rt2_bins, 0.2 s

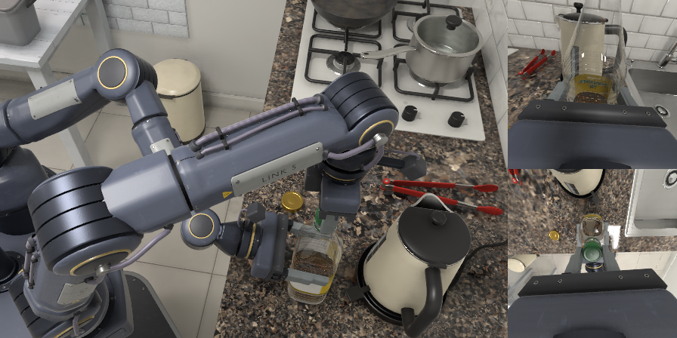R 461 -378 284, 0 1 -100, -66 -75 0, 36. L 470 -386 134, 71 -67 -21, -69 -73 0, 77. Camera 157 -594 869, 36 48 -80, 81 -58 2

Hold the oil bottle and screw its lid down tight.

0 128 128 128 128 128 128 255 128 128 128 128 128 128 90
